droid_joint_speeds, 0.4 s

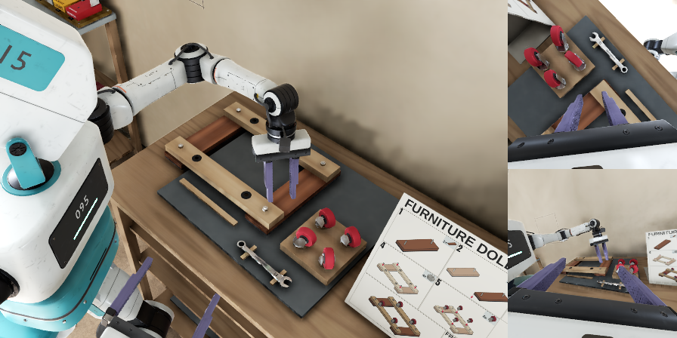R joints 11 57 -8 133 -55 47 -33, 353 -68 255, 15 99 -7, 94 -16 -29, 128. L joints 87 64 -78 100 -83 89 -30, 477 305 114, 9 -20 -98, -91 -41 0, 46. Torso joints 297. Base. Camera 585 -517 1076, -15 67 -73, 98 22 1

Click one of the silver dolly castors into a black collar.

[0.00, 0.00, 0.00, 0.00, 0.00, 0.00, 0.00, 0.00, -0.21, 0.15, 0.17, -0.33, 0.31, -0.51, -0.34, 0.64, 0.000, 0.000, 0.000, 0.000]
